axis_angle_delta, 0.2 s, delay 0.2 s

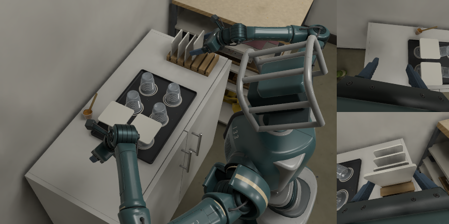R 454 -409 901, 76 0 -66, 0 -100 1, 101. L 469 261 991, 49 -9 -87, -17 -99 0, 76. Base. Camera 26 707 2002, 27 -54 -80, -88 -48 3

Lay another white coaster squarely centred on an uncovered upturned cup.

right position: 0.4 1.1 8.0; rotation: 0.57 0.57 -0.59 16.1; gripper: 9.1
left position: 0.0 0.0 0.0; rotation: 0.05 -0.97 -0.25 0.1
base: 0.0 0.0 0.0
